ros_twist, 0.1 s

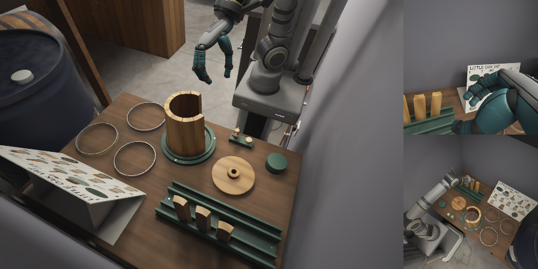R 515 -62 1264, 25 36 -90, 71 -70 -8, 32, tips 13 17 104, 20 61 105, 5 61 105. Base. Camera 895 71 1557, -57 -25 -78, -42 91 2

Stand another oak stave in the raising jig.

twist: {linear: {x: 0.133, y: 0.056, z: -0.155}, angular: {x: -0.24, y: 0.09, z: 0.74}}
gripper: {position: 0.032}
thumb: {thumb_x: 0.000, thumb_y: 0.000, thumb_z: 0.000}
index: {index_x: 0.000, index_y: 0.000, index_z: 0.000}
middle: {middle_x: 0.000, middle_y: 0.000, middle_z: 0.000}
cmd_vel: {linear: {x: 0.000, y: 0.000}, angular: {z: 0.00}}
